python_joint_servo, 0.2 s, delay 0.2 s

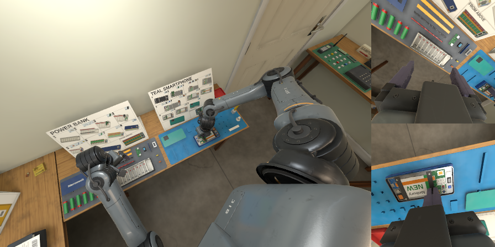R joints 32 65 -79 103 -51 -30 -39, 294 -353 47, 0 0 -100, 43 90 0, 3. L joints 17 -7 -16 94 -6 -112 23, 495 87 221, 0 0 -100, 0 -100 0, 94. Torso joints 594. Base. Head -52 66. Camera 197 -47 902, 25 -32 -91, -79 -62 0
right.servo_j([0.563, 1.130, -1.371, 1.806, -0.892, -0.525, -0.688])
right.gripper.move(0.003)
left.servo_j([0.296, -0.129, -0.279, 1.637, -0.102, -1.959, 0.399])
left.gripper.move(0.094)
torso.move(0.594)
base.move(0.000, 0.000, 0.000)
head.move(-0.906, 1.152)

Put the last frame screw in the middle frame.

right.servo_j([0.560, 1.126, -1.372, 1.799, -0.885, -0.525, -0.695])
right.gripper.move(0.005)
